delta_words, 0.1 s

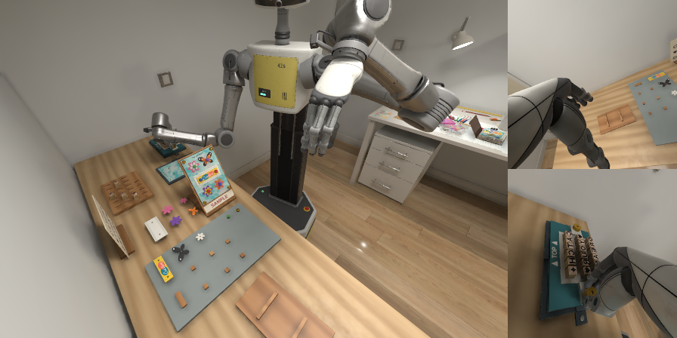R -515 663 1075, 0 100 -1, -11 1 99, 15, tips 16 35 134, 26 64 135, 7 71 136, -11 47 60. L 133 238 413, 0 100 0, 53 0 85, 104, tips 9 10 133, 25 -112 135, 7 -113 135, -11 -113 131. Base. Camera 712, -3 63 78, 100 4 0

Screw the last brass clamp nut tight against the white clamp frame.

R right 3 away 1 cw 1 open 2t500498500i500501500m500498500r500500500 L right 1 away 1 B500500500
